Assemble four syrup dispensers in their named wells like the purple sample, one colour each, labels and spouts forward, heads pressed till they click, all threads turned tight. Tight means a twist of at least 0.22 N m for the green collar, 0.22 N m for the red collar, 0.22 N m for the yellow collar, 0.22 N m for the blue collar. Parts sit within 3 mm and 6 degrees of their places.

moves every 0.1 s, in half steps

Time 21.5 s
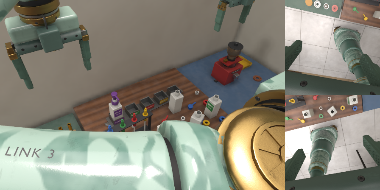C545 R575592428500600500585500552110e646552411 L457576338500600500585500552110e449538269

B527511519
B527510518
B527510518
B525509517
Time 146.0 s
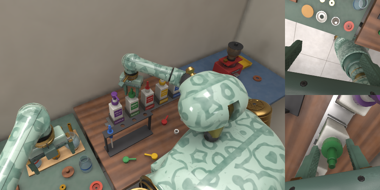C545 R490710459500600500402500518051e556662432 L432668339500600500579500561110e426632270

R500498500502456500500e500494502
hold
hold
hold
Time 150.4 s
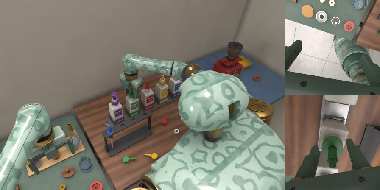C545 R489711459500600500581500442051e557653434 L432668339500600500579500561110e426632270

R502488500500498500500
R502466500500496500500
R499438496500490500500
R497412488500478500500
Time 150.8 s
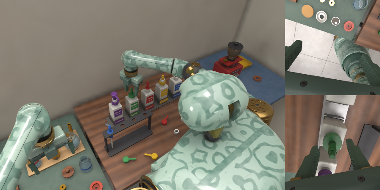C545 R489704459500600500584500445051e558650435 L432668339500600500579500561110e426632270

R486410460500462500500
R472432420500452500500
R459460391500446500500
R454482377500440500500
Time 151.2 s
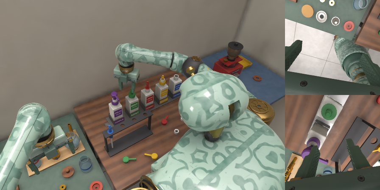C545 R484689444500600500597500476051e555643434 L432668339500600500579500561110e426632270

R453498374500438500500
R455510373500440500500
R455518373500444500500
R454522377500450500500
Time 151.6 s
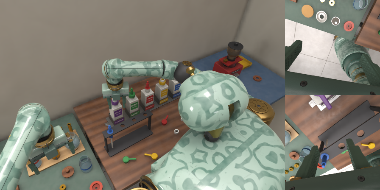C545 R473690416500600500598500521051e545645427 L432668339500600500579500561110e426632270

R460522396500460500500e449524451
R474520426498474500500
R486516458498488500500
hold
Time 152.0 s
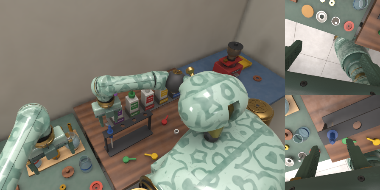C545 R467695399500600500591500541051e536648418 L432668339500600500579500561110e426632270

hold
hold
hold
R502514501500500500483
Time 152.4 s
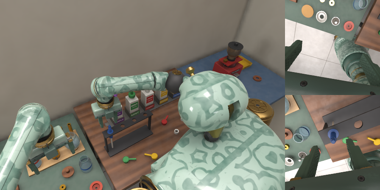C545 R467695399500600500591500541050e536649418 L432668339500600500579500561110e426632270

R503530505
R501546506
R500554502
R500546500
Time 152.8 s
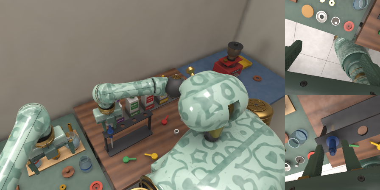C545 R467706400500600500591500541034e537655418 L432668339500600500579500561110e426632270

R502530500
R502514500
hold
hold
R500498500500500500474
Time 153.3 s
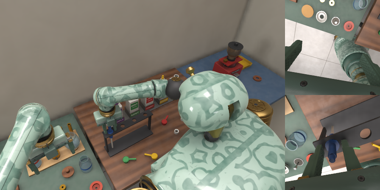C545 R467708400500600500591500541034e537657417 L432668339500600500579500561110e426632270

hold
hold
hold
R501496498
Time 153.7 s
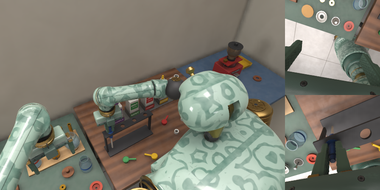C545 R467708400500600500591500541013e537657417 L432668339500600500579500561110e426632270

R501478498500500500495
R500456500
R500436500
R502420500
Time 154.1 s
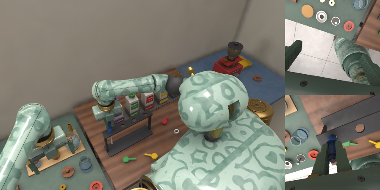C545 R467698400500600500591500541013e537652418 L432668339500600500579500561110e426632270

R502394500e494436501
R502374500
R501366498
R505368503
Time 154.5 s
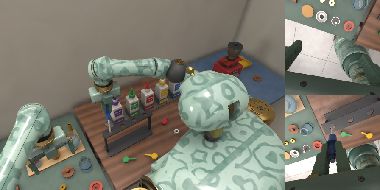C545 R467671400500600500591500541013e536634418 L432668339500600500579500561110e426632270

R520390522
R540416546
R566446575500500500500e560474551
R585468595e578494567
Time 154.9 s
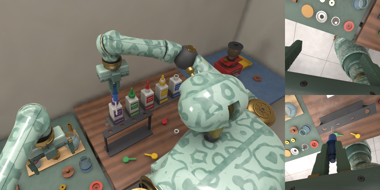C545 R478654412499600500591501541013e544622422 L432668339501600500579500561110e426632270

R593486605
R593494605
R593502605
R593506605
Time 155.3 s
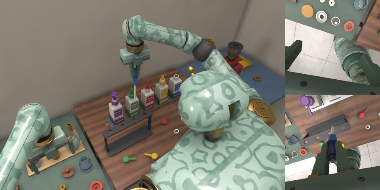C545 R497653435499600500591501541013e563622436 L432668339500600500579500561110e426632269

R593510605
R593510605e589504526
R592512605
R591514603
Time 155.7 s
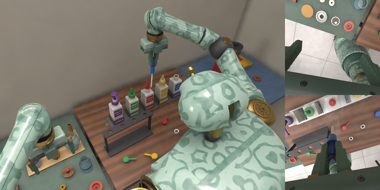C545 R517655458500600499591501541013e582624442 L432668339500600500579500561110e426632270

R591518603
R591518603
R591522603502500500500
R591526601
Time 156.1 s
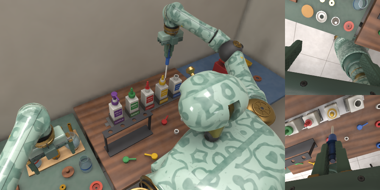C545 R537660480500600499591501542013e594629444 L432668339500600500579500561110e426632270

R588530600
R582534593
R560536570
R537532542
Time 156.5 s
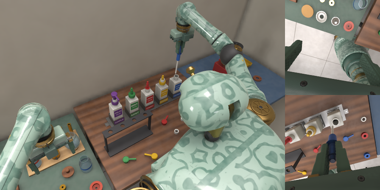C545 R552667498500600499591501542013e596634445 L432668339500600500579500561110e426632270

R517518519
hold
hold
hold
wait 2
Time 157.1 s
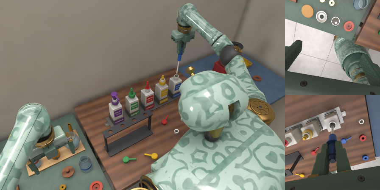C545 R554669499500600500591500542013e597635445 L432668339500600500579500561110e426632270

R500518500
R498540500
R500568500
R500588498
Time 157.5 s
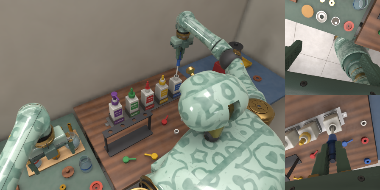C545 R553680499500600500591500542013e598640445 L432668339500600500579500561110e426632270

R500592498
R502586500
R502568500
R500552500
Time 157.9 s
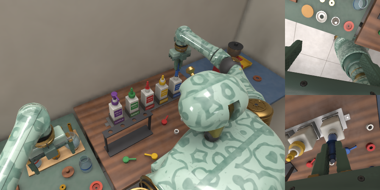C545 R553697499500600500591500542013e600650445 L432668339500600500579500561110e426632270

R500544500
R500544500
R501536498
R501526498
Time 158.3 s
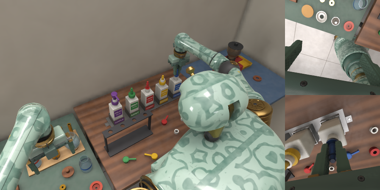C545 R553706499500600500591500542013e600654444 L432668339500600500579500561110e426632270

R502512500
R500502500
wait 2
R500500500500500500540
R500500500500500500540
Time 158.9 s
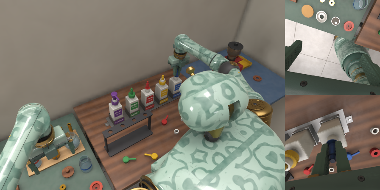C545 R553707499500600500591500542013e600655444 L432668339500600500579500561110e426632270

R502500500500500500540
R501500498500500500540
R500500498500500500540
R500498500500500500536
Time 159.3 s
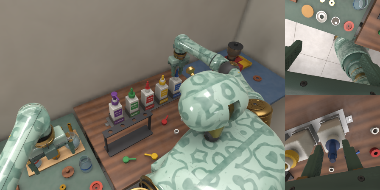C545 R553707499500600500591500542052e600655444 L432668339500600500579500561110e426632270

hold
hold
R501498498
R504490493
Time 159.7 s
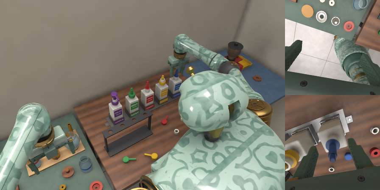C545 R553707499500600500591500542057e600655444 L432668339500600500579500561110e426632270

R512486483500496500500
R533502457500486500500
R557526430500472500500
R580546423500458500500
